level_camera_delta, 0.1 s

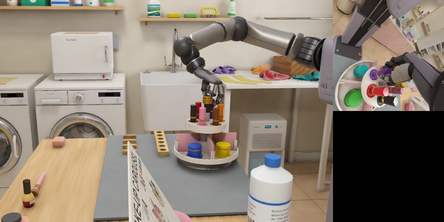R 149 286 1194, -1 100 -8, 90 -3 -43, 11, tips 13 27 104, 20 50 105, 4 52 105, -9 36 47. Base. Camera 486, 0 26 97, 100 -1 0

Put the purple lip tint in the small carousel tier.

R500508500500500500489t500519493i498492497m501489495r500500500 B500500500
